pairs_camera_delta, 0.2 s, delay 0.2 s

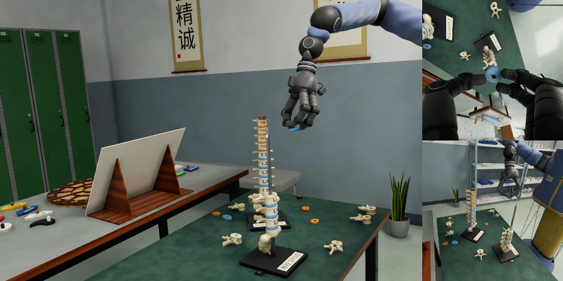R 257 -40 1193, -22 97 -10, 33 -2 -95, 22, tips 0 -23 159, 15 24 160, -15 17 159. Base. Camera 596, -7 -98 -18

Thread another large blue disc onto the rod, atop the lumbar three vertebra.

position x=-65 y=-38 z=-62 rotation rx=+2.3 ry=-13.0 rz=+0.5 grip=-15 thumb thumb_x=+0 thumb_y=+2 thumb_z=-1 index index_x=+0 index_y=-4 index_z=-2 middle middle_x=+0 middle_y=+0 middle_z=+0
